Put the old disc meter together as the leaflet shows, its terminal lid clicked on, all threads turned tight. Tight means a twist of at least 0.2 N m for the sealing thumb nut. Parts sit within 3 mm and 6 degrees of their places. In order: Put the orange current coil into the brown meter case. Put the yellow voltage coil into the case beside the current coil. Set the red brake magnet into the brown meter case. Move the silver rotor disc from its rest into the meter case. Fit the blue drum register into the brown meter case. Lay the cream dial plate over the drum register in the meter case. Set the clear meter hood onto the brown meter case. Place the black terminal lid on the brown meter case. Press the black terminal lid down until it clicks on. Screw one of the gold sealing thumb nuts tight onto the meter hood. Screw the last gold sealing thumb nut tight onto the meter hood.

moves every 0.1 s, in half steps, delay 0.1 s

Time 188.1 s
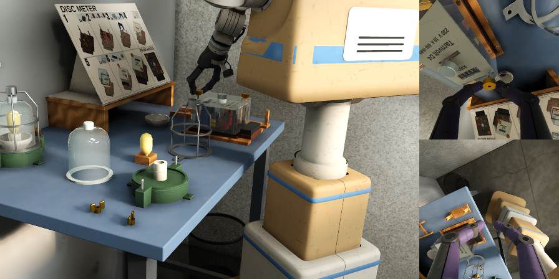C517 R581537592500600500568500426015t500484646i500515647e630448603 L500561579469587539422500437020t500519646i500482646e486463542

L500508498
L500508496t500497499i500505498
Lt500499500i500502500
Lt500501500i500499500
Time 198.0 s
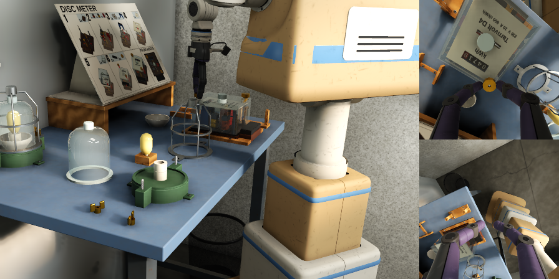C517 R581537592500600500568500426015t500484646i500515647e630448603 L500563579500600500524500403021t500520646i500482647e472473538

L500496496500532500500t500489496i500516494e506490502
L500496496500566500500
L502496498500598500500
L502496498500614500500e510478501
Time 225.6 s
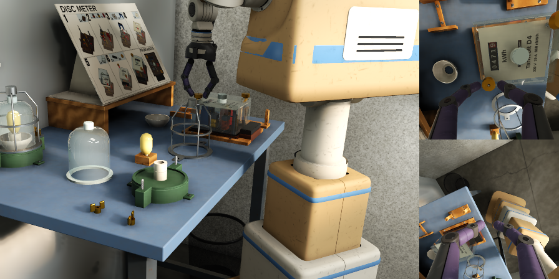C517 R581537592500600500568500426015t500484646i500515647e630448603 L500564579500600500589500455031t500524645i500476646e479460538

Lt500500501
hold
L500498498
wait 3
L500478498
L500452496t500506500i500494501
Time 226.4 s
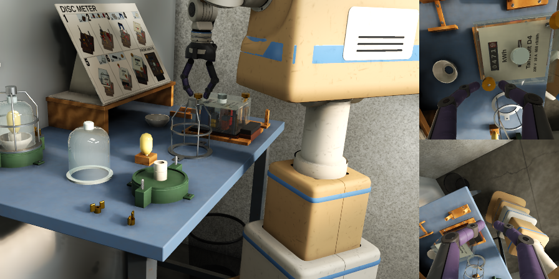C517 R581537592500600500568500426015t500484646i500515647e630448603 L500564579500600500589500455033t500525646i500475646e479459538

L495420486500496500500t500513500i500487501
L491398474500490500500i500488500
L484396455500480500500
L477406439500474500500
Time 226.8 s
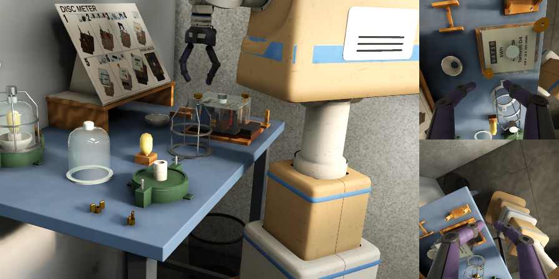C517 R581537592500600500568500426015t500484646i500515647e630448603 L498547576500600501591501459056t500537646i500464647e476447529

L477434443498476498500
L484458459498482500500
L493480478498490500500
hold
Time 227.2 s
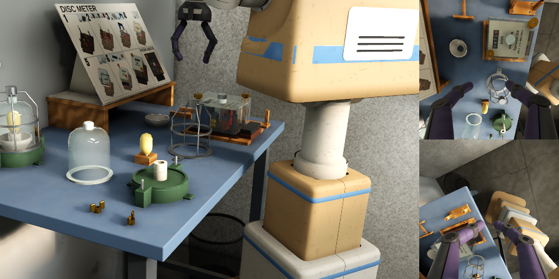C517 R581537591500600500568500426015t500484646i500515647e630448603 L495535566500600501596500472059t500538646i500462646e471442520

L500498496
hold
hold
hold
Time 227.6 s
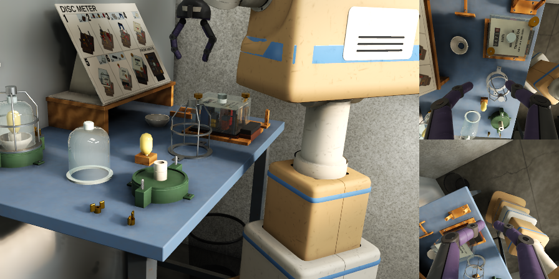C517 R581537592500600500568500426015t500484646i500515647e630448603 L494535565500600500597500474059t500538646i500462646e471441519

hold
hold
hold
hold
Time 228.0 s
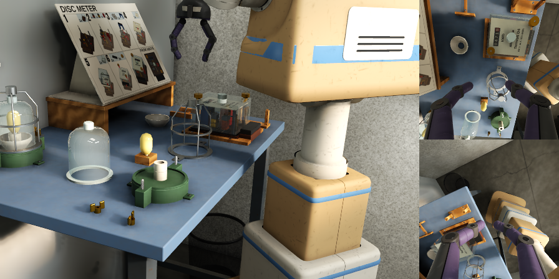C517 R581537591500600500568500426015t500484646i500515647e630448603 L494535565500600500596500474059t500538646i500462646e471441519

hold
hold
hold
hold
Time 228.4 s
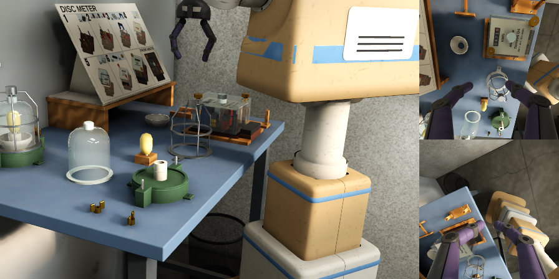C517 R581537591500600500568500426015t500484646i500515647e630448603 L494535565500600500596500474059t500538646i500462646e471441520

done
